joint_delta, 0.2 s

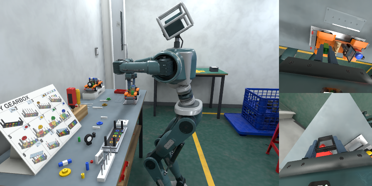R joints 87 52 -99 66 -87 78 -57, 548 -414 875, 1 0 -100, -94 34 -1, 51. L joints 87 -3 -89 77 -94 90 96, 429 -102 929, 1 0 -100, 26 -97 0, 15. Torso joints 381. Base. Camera -194 1233 1298, 36 -89 -27, -93 -37 -1

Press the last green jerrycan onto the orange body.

R500500500500500500500490 L482497485493485482492485 B500500500
